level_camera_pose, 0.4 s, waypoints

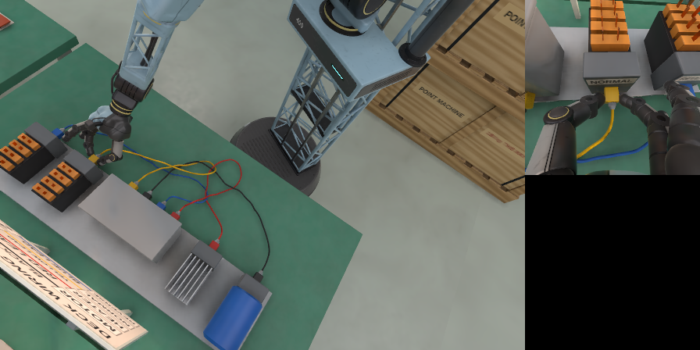R -343 914 428, -46 74 -49, -77 -5 64, 22, tips 0 -24 175, 30 94 177, 0 21 178, -30 95 176. Base. Camera 1825, 19 90 40, 98 -21 0
R414729357454574451423495564022t500500500i500500500m500500500r500500500 B500500500

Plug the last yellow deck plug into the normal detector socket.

R417724361454574451423495564024t500498500m500502500
